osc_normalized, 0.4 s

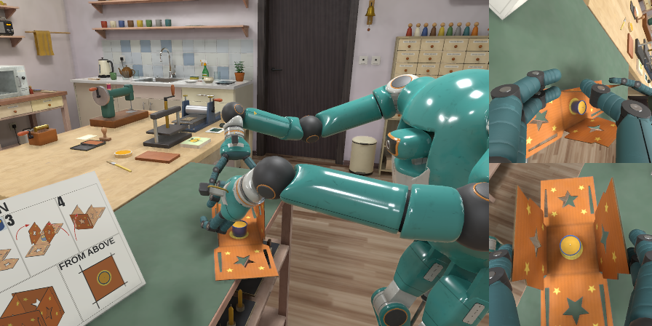R 604 -34 936, -3 65 -76, 100 4 0, 126, tips 0 -75 146, 12 74 146, -12 74 147. L 670 181 970, 49 -64 -59, -12 -72 69, 22, tips 0 20 145, 12 -19 147, -12 -19 147. Base. Camera 631 859 1319, -5 -94 -33, -100 5 0

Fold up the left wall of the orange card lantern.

[0.000, 0.000, 0.000, 0.000, 0.000, 0.000, -1.00, 0.000, 0.000, 0.000, 0.000, 0.000, 0.000, 0.000, 0.000, 0.000, -0.279, 0.205, -0.314, -0.505, 0.070, 0.385, 0.65, 0.000, 0.000, 0.000, 0.000, 0.000, 0.000, 0.000, 0.000, 0.000, 0.000, 0.000, 0.000]
